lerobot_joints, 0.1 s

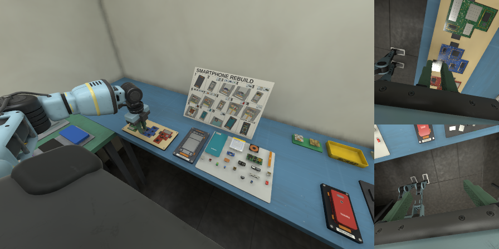R joints 21 117 14 124 120 -86 36, 335 -384 1141, 0 0 -100, 0 -100 0, 110. L joints 92 69 -83 89 84 -80 111, 479 476 888, 0 0 -100, 100 2 0, 19. Torso joints 458. Base. Head 29 43. Camera 154 39 1380, 64 35 -68, 48 -88 0
{"right_j1.pos": 21.3, "right_j2.pos": 117.1, "right_j3.pos": 13.7, "right_j4.pos": 124.4, "right_j5.pos": 120.3, "right_j6.pos": -86.3, "right_j7.pos": 36.4, "right_grip.pos": 100, "left_j1.pos": 92.0, "left_j2.pos": 69.1, "left_j3.pos": -83.2, "left_j4.pos": 89.2, "left_j5.pos": 83.6, "left_j6.pos": -80.0, "left_j7.pos": 111.5, "left_grip.pos": 18, "t1.pos": 458.1, "forward.pos": 0.0, "left.pos": 0.0, "turn_left.pos": 0.0, "pan.pos": 28.6, "tilt.pos": 43.0}

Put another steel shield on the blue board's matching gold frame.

{"right_j1.pos": 21.2, "right_j2.pos": 117.1, "right_j3.pos": 13.8, "right_j4.pos": 124.3, "right_j5.pos": 120.3, "right_j6.pos": -86.2, "right_j7.pos": 36.3, "right_grip.pos": 100, "left_j1.pos": 91.1, "left_j2.pos": 67.5, "left_j3.pos": -83.4, "left_j4.pos": 87.8, "left_j5.pos": 83.0, "left_j6.pos": -79.0, "left_j7.pos": 111.4, "left_grip.pos": 14, "t1.pos": 458.1, "forward.pos": -0.1, "left.pos": 0.2, "turn_left.pos": 0.0, "pan.pos": 28.6, "tilt.pos": 43.0}
